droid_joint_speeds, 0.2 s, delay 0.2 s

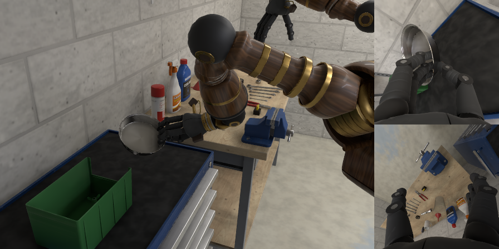R joints 110 -22 8 8 -116 -66, 667 27 388, 0 0 -100, 0 100 0, 126, tips 0 -75 145, 23 74 147, 0 74 147, -23 74 147. L joints -37 124 130 -154 82 -3, 498 541 139, 53 73 -44, 29 -64 -72, 0, tips 0 8 144, 23 -13 146, 0 -6 147, -23 -11 146. Torso joints 806. Camera -407 860 639, 83 -36 -43, -39 -92 2

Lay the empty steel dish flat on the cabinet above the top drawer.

[-0.04, -0.01, 0.07, -0.01, -0.04, 0.01, 0.00, 0.000, 0.000, 0.000, 0.000, 0.000, 0.000, 0.000, 0.000, 0.000, 0.000, 0.000, 0.000, -0.16, 0.15, 0.07, -0.09, -0.19, -0.41, 1.00, 0.000, 0.000, 0.000, 0.000, 0.000, 0.000, 0.000, 0.000, 0.000, 0.000, 0.000, 0.000, 0.000]
